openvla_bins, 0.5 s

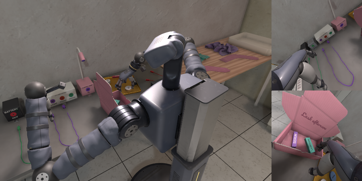R -62 -14 1171, 2 81 58, -94 21 -25, 69, tips 15 5 125, 23 88 125, 7 89 125, -10 40 67, -21 39 60. L -428 107 870, 2 81 58, 59 46 -67, 96, tips 15 12 123, 23 -106 124, 6 -106 125, -10 -40 66, -21 -39 60. Base. Camera 1588, -2 -81 -58

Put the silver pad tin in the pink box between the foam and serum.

143 106 167 129 184 167 181 128 128 128 128 128 128 128 128 128 128 128 128 128 128 128 128 128 128 128 128 128 255 128 128 128 128 128 128 128 128 128 128 128 128 128 128 128 128 128 128
